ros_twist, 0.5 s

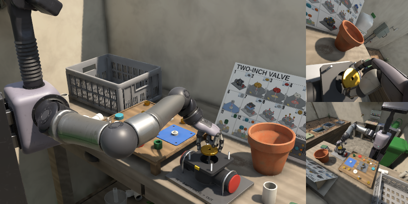R 483 -373 133, 1 -1 -100, 68 -74 1, 36, tips 13 4 105, 13 68 106, 5 38 53, -8 36 47. Base. Camera -179 -1133 768, 47 78 -42, 85 -53 -4

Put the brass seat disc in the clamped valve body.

twist: {linear: {x: 0.000, y: 0.000, z: -0.023}, angular: {x: 0.00, y: 0.00, z: 0.00}}
gripper: {position: 0.021}
thumb: {thumb_x: 0.000, thumb_y: 0.000, thumb_z: 0.000}
index: {index_x: 0.000, index_y: 0.000, index_z: 0.000}
middle: {middle_x: 0.000, middle_y: 0.000, middle_z: 0.000}
ring: {ring_x: 0.000, ring_y: 0.000, ring_z: 0.000}
cmd_vel: {linear: {x: 0.000, y: 0.000}, angular: {z: 0.000}}
